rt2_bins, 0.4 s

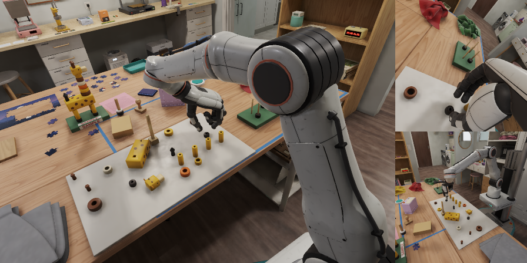R 629 -56 67, 0 -3 -100, -12 -99 3, 31, tips 22 40 176, 33 92 178, 9 92 178, -14 57 94, -30 55 85. Base. Camera 36 286 586, 69 -36 -63, -50 -86 -7

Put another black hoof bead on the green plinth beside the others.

0 128 126 126 128 128 128 197 128 128 128 128 128 128 128 128 128 128 128 128 128 128 128 128 128 128
